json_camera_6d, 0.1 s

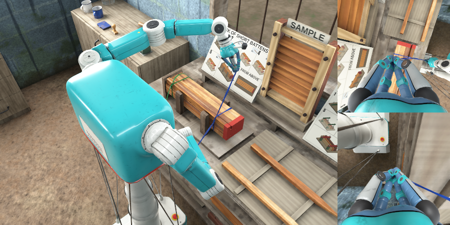R 93 250 1569, 10 67 73, 99 1 -14, 0, tips 0 -4 124, 7 0 128, 0 3 127, -7 0 128. L 309 -203 1410, 41 80 43, 6 45 -89, 0, tips 0 5 125, 7 0 127, 0 -5 127, -6 0 128. Base. Camera 2093, -6 -70 -71
{"right": {"position": [0.093, 0.250, 1.569], "rotation": [0.096, -0.739, 0.667, 0.991, 0.005, -0.137], "gripper": 0.000, "thumb": [0.000, -0.004, 0.124], "index": [0.007, 0.000, 0.128], "middle": [0.000, 0.003, 0.127], "ring": [-0.007, 0.000, 0.128]}, "left": {"position": [0.309, -0.203, 1.410], "rotation": [0.910, -0.390, -0.140, 0.056, 0.451, -0.891], "gripper": 0.000, "thumb": [0.000, 0.005, 0.125], "index": [0.007, 0.000, 0.127], "middle": [0.000, -0.005, 0.127], "ring": [-0.006, 0.000, 0.128]}, "base": [0.000, 0.000, 0.000]}

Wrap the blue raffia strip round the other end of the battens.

{"right": {"position": [0.092, 0.251, 1.569], "rotation": [0.096, -0.738, 0.668, 0.991, 0.005, -0.137], "gripper": 0.000, "thumb": [0.000, 0.012, 0.114], "index": [-0.024, 0.000, 0.109], "middle": [0.000, -0.024, 0.109], "ring": [0.024, 0.000, 0.110]}, "left": {"position": [0.311, -0.209, 1.407], "rotation": [0.909, -0.391, -0.142, 0.055, 0.451, -0.891], "gripper": 0.000, "thumb": [0.000, -0.014, 0.113], "index": [-0.021, 0.000, 0.109], "middle": [0.000, 0.024, 0.110], "ring": [0.025, 0.000, 0.109]}, "base": [0.000, 0.000, 0.000]}
